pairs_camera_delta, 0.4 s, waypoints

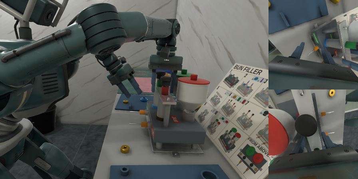R 102 -2 642, -6 97 25, -100 -5 -3, 56. L -4 16 752, 55 80 25, 68 -25 -69, 59. Base. Camera 330, 5 -96 -26

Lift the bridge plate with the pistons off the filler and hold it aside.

R: position x=+0 y=+0 z=+0 rotation rx=+0.0 ry=+0.0 rz=+0.0 | L: position x=+3 y=+0 z=-15 rotation rx=+26.2 ry=+36.5 rz=+8.3 | base forward=+0 left=+0 turn_left=+0.0
